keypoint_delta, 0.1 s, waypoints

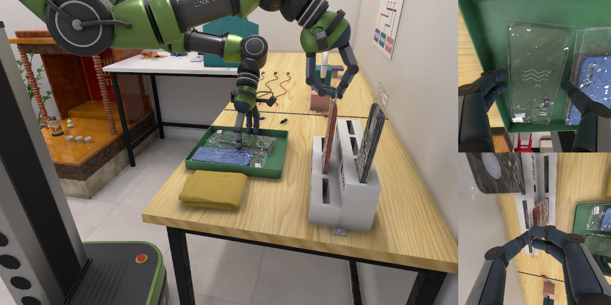R 207 185 592, 25 97 -8, -94 26 23, 0, tips 0 -9 145, 12 2 139, -12 2 139. L 36 370 787, 0 100 0, -40 0 -92, 87, tips 0 53 145, 12 -52 147, -12 -52 147. Base. Camera 1203, -2 47 88, 100 4 0

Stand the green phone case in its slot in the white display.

R500502498499499503500499503t500522488i500488493m500487492 L500500500501499504498499496t500496500i500503500m500504500 B500500500
